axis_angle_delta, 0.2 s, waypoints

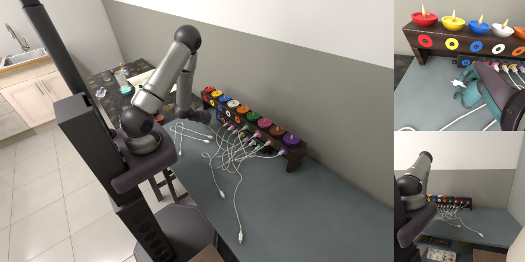R 446 205 42, 15 43 -89, 94 -33 0, 1, tips 18 35 107, 18 58 109, 7 44 66, -9 40 59, -21 40 53. Base. Camera -40 -634 801, 35 67 -65, 82 -55 -13

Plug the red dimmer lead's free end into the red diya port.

position: 0.0 2.7 3.2; rotation: 0.00 0.00 -1.00 19.0; gripper: 0.0; thumb: 0.3 2.4 -1.7; index: 0.6 -2.4 -1.9; middle: 0.0 0.0 -0.3; ring: 0.0 0.1 -0.2; little: 0.0 0.1 -0.2
base: 0.0 0.0 0.0
